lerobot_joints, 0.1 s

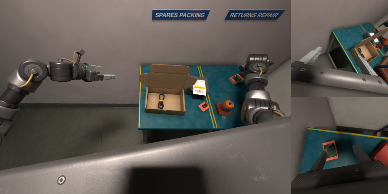R joints 25 34 18 57 0 -75 -130, 507 -742 82, 8 -45 -89, -98 -19 0, 81. L joints 45 37 -45 103 -56 -18 -103, 584 120 227, 41 -66 -63, -76 -63 17, 110. Torso joints 864. Base. Camera 116 -13 742, 48 -8 -87, -17 -99 0
{"right_j1.pos": 25.0, "right_j2.pos": 33.7, "right_j3.pos": 17.7, "right_j4.pos": 56.9, "right_j5.pos": 0.1, "right_j6.pos": -75.3, "right_j7.pos": -129.9, "right_grip.pos": 74, "left_j1.pos": 44.8, "left_j2.pos": 36.8, "left_j3.pos": -45.3, "left_j4.pos": 102.5, "left_j5.pos": -56.4, "left_j6.pos": -18.1, "left_j7.pos": -102.5, "left_grip.pos": 100, "t1.pos": 863.8, "forward.pos": 0.0, "left.pos": 0.0, "turn_left.pos": 0.0}

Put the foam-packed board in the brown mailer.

{"right_j1.pos": 24.2, "right_j2.pos": 33.7, "right_j3.pos": 19.0, "right_j4.pos": 57.9, "right_j5.pos": -0.3, "right_j6.pos": -75.5, "right_j7.pos": -130.2, "right_grip.pos": 74, "left_j1.pos": 44.6, "left_j2.pos": 37.1, "left_j3.pos": -45.2, "left_j4.pos": 104.4, "left_j5.pos": -56.7, "left_j6.pos": -19.0, "left_j7.pos": -101.4, "left_grip.pos": 100, "t1.pos": 863.7, "forward.pos": 21.3, "left.pos": 0.4, "turn_left.pos": 2.5}
